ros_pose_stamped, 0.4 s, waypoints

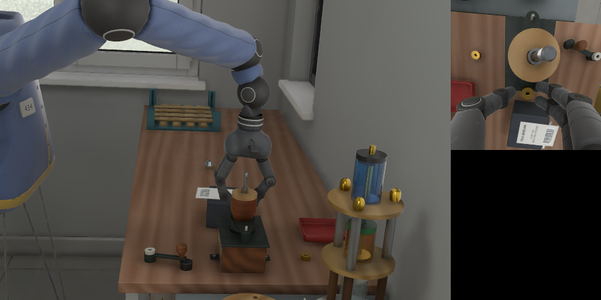R 730 -217 129, -3 -1 -100, -99 -11 4, 38, tips 0 -31 177, 15 29 178, -15 29 178. Base. Camera 703 -1702 737, -1 95 -31, 100 3 6
pose: {position: {x: 0.7295, y: -0.2172, z: 0.1292}, orientation: {x: 0.746, y: -0.666, z: -0.010, w: 0.015}}
gripper: {position: 0.0378}
thumb: {thumb_x: 0.0000, thumb_y: -0.0310, thumb_z: 0.1767}
index: {index_x: 0.0152, index_y: 0.0293, index_z: 0.1781}
middle: {middle_x: -0.0152, middle_y: 0.0294, middle_z: 0.1780}
base: {forward: 0.0000, left: 0.0000, turn_left: 0.000}

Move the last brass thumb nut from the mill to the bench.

pose: {position: {x: 0.7297, y: -0.2172, z: 0.1294}, orientation: {x: 0.745, y: -0.666, z: -0.010, w: 0.015}}
gripper: {position: 0.0281}
thumb: {thumb_x: 0.0000, thumb_y: -0.0230, thumb_z: 0.1767}
index: {index_x: 0.0152, index_y: 0.0213, index_z: 0.1781}
middle: {middle_x: -0.0152, middle_y: 0.0214, middle_z: 0.1780}
base: {forward: -0.0001, left: 0.0000, turn_left: 0.000}
